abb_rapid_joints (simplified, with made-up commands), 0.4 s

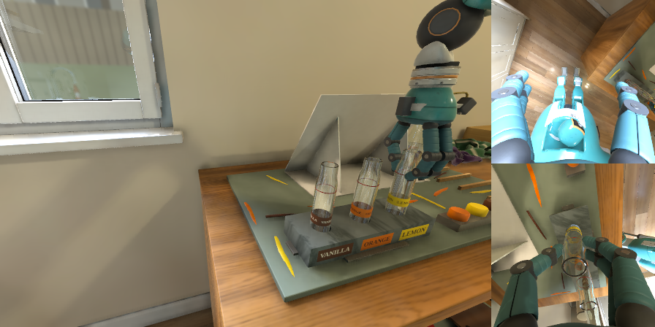R joints 28 135 -65 123 -60 41 34, 195 -537 146, -2 1 -100, -76 65 2, 26, tips 0 -22 145, 12 21 146, -12 22 147. L joints 122 32 -67 72 -69 107 -19, 440 -21 428, 1 0 -100, 0 -100 0, 126, tips 0 75 145, 12 -74 147, -12 -74 147. Torso joints 479. Base. Head -46 21. Camera 173 -67 292, 65 -67 -36, -72 -70 0
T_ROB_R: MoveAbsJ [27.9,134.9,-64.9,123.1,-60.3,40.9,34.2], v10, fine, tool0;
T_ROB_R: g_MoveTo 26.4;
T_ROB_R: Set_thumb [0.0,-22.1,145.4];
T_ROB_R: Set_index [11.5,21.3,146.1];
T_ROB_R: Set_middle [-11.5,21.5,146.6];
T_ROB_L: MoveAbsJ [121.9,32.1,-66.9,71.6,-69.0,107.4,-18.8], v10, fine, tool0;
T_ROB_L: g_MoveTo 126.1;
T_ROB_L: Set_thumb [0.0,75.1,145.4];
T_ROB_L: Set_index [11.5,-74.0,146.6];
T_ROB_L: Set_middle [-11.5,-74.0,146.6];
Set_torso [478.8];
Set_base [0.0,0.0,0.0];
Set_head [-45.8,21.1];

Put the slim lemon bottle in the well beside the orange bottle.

T_ROB_R: MoveAbsJ [27.1,133.9,-64.9,123.0,-61.5,39.9,35.2], v20, fine, tool0;
T_ROB_R: g_MoveTo 11.7;
T_ROB_R: Set_thumb [0.0,-5.9,139.7];
T_ROB_R: Set_index [11.5,9.9,142.7];
T_ROB_R: Set_middle [-11.5,7.8,141.9];
Set_base [-0.1,-0.2,0.0];
Set_head [-45.7,21.0];
